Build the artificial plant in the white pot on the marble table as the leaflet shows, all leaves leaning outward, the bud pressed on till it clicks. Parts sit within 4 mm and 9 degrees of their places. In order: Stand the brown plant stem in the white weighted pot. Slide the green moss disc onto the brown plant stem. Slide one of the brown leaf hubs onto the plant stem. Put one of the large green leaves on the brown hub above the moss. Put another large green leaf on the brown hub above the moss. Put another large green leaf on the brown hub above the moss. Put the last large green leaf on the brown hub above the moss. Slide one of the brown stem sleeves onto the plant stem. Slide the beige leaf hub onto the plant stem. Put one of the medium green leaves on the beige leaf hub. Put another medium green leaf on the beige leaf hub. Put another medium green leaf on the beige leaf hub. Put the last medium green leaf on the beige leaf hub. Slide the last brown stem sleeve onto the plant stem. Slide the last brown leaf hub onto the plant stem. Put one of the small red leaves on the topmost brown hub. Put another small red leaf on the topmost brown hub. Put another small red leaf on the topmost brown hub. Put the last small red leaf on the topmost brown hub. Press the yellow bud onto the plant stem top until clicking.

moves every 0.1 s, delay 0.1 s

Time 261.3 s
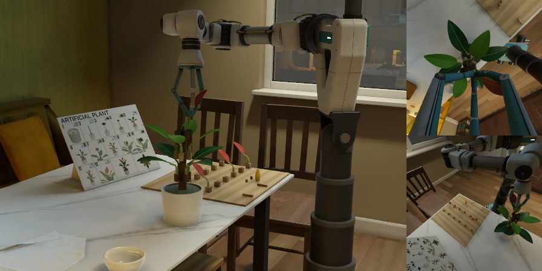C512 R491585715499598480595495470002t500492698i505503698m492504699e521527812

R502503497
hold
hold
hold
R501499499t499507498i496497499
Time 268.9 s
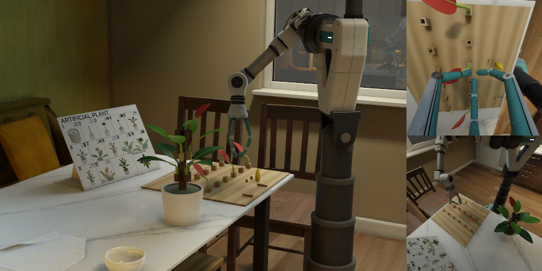C512 R536648827500598482554485417015t500486699i512507699m488507699e603516848

hold
R500499498500500500500
hold
hold
R499505499
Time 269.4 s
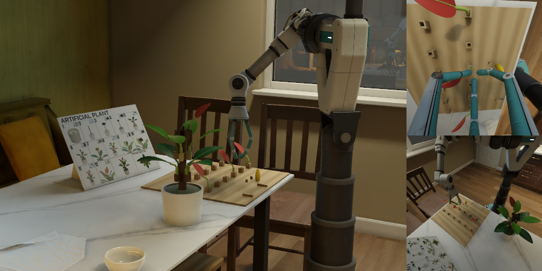C512 R536649827499598482554485417015t500486699i512507699m488507699e603516848

R498513499499500500500
R496520498
R496522498499501500500
R495519498
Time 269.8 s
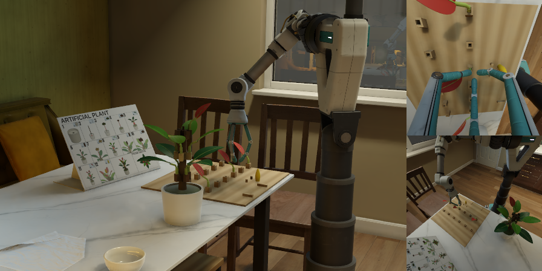C512 R535654827500598481554484417015t500486699i512507699m488507699e598519848

R496516498500501501500
R495512498
R495509497
R496506497
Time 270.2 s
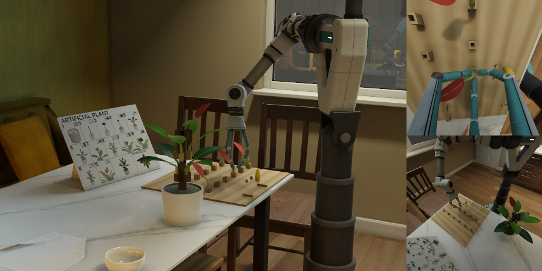C512 R533660827499598481553484417015t500486699i512507699m488507699e593521848

hold
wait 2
Rt500502500i498499500m502499500
Rt500504500i496498500m504498500
hold
